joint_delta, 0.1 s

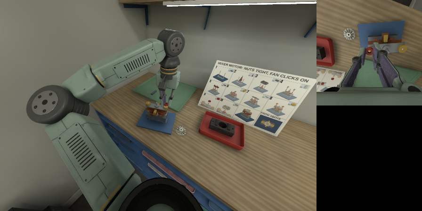R joints -58 108 64 111 63 106 136, 623 -15 1028, 0 0 -100, 30 95 0, 17. Torso joints 613. Base. Head 3 42. Camera 240 5 1350, 74 4 -67, 5 -100 0

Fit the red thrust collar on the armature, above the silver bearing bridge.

R467517520465501492545492 B500500500
